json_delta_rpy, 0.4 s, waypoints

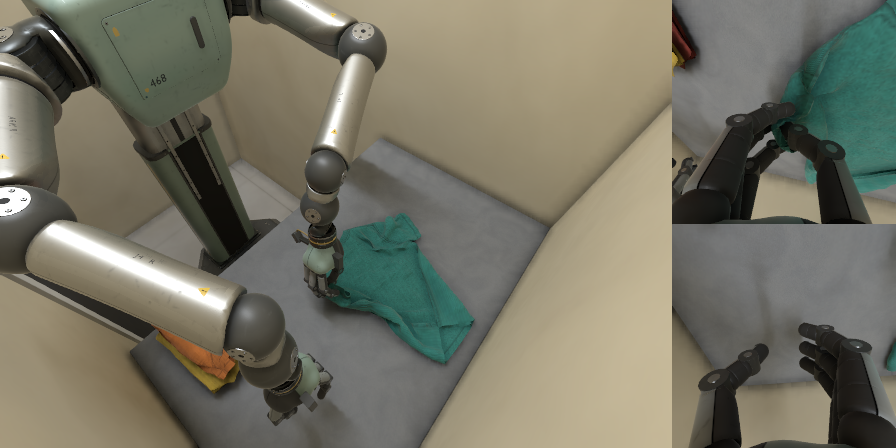R 699 -279 110, 13 -1 -99, 5 100 0, 35, tips 0 -27 145, 23 25 147, 0 25 146, -23 25 147. L 583 -73 73, 23 -23 -95, 13 97 -20, 0, tips 0 2 143, 23 3 143, 0 -14 149, -23 7 143. Base. Camera 805 -292 785, -37 43 -82, 77 64 -2

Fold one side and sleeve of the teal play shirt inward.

{"right": {"position": {"x": 0.1, "y": 0.0, "z": -0.2}, "thumb": {"thumb_x": 0.0, "thumb_y": -0.1, "thumb_z": -0.1}, "index": {"index_x": 0.0, "index_y": 0.1, "index_z": -0.1}, "middle": {"middle_x": 0.0, "middle_y": 0.5, "middle_z": -0.1}, "ring": {"ring_x": 0.0, "ring_y": -0.1, "ring_z": -0.1}}, "left": {"position": {"x": -0.3, "y": -17.2, "z": -14.9}, "rotation": {"roll": -1.1, "pitch": -0.2, "yaw": 0.0}, "thumb": {"thumb_x": 0.0, "thumb_y": -10.9, "thumb_z": -6.4}, "middle": {"middle_x": 0.0, "middle_y": 14.6, "middle_z": -5.4}, "ring": {"ring_x": 0.0, "ring_y": -0.5, "ring_z": 0.3}}}
